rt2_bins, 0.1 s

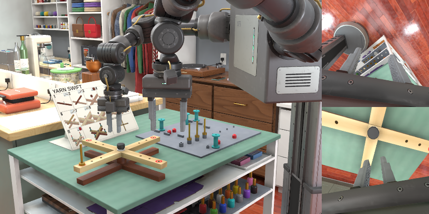R 540 -267 172, 0 0 -100, -95 32 0, 23. L 401 259 336, 0 0 -100, 96 -27 0, 60. Base. Camera 509 1138 600, -10 -97 -24, -99 11 -1

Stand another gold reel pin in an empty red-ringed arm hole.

0 114 117 127 128 128 129 201 128 128 128 128 128 128 116 128 128 128
